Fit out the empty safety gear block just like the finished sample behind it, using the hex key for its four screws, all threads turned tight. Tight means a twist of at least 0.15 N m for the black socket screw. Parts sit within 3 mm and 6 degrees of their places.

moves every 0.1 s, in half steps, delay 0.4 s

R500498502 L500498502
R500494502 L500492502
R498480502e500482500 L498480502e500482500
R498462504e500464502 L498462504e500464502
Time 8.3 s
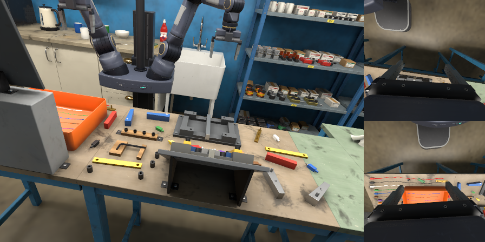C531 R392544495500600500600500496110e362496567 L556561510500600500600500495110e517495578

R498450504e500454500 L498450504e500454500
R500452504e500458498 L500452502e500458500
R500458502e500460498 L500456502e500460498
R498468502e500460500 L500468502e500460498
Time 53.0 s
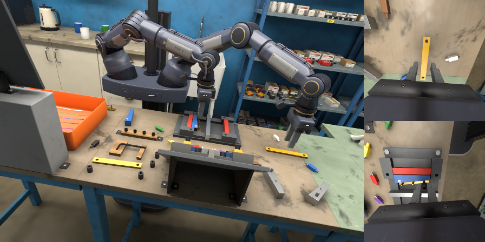C531 R529606445500600500503500600014e458529473 L610607408500600500517500598033e561525465

hold
R498500502
R498504500
R498506500
R498506500
R498506502
R498504502
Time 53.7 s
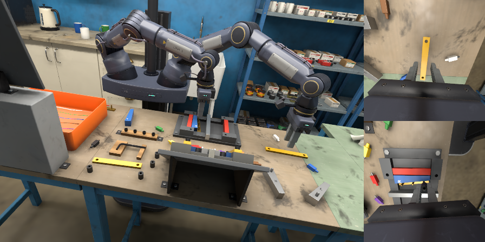C531 R529606445500600500503500600014e458529473 L610607408500600500517500598033e561525465

R498506502
R498508502
R498498502
hold
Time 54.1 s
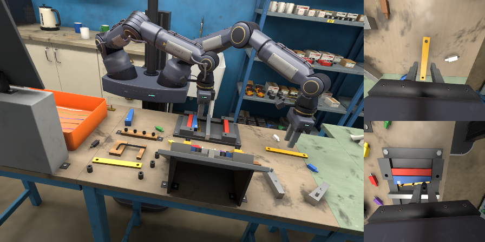C531 R529608445500600500503500600014e458530473 L610607408500600500517500598033e561525465

hold
hold
hold
hold
R498494504
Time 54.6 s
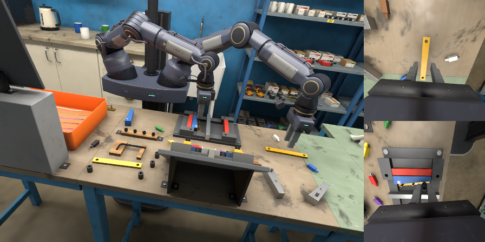C531 R529608444500600500503500600014e458530473 L610607408500600500517500598033e561525465

R498490504
R498488502
R498490502
R498492502
hold
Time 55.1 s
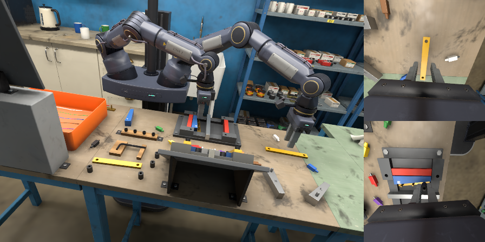C531 R529608445500600500503500600014e458530473 L610607408500600500517500598033e561525465

hold
hold
hold
hold
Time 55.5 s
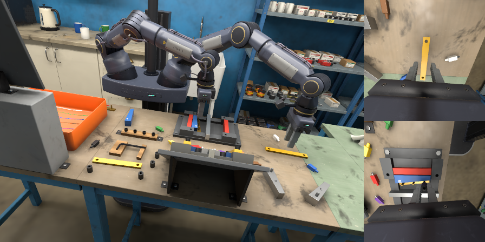C531 R529606445500600500503500600014e458529473 L610607408500600500517500598033e561525465

hold
R498502504
R500504504
R500506502
R500506502
R498506502
R498506502
R498506502
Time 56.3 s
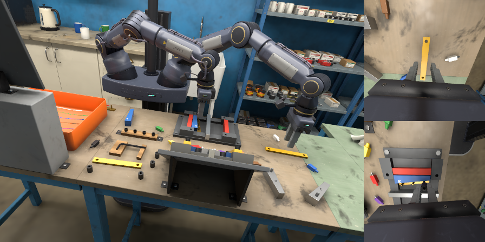C531 R529606445500600500503500600014e458529473 L610607408500600500517500598033e561525465

R498506502
R496508502
R496508502
R496510504
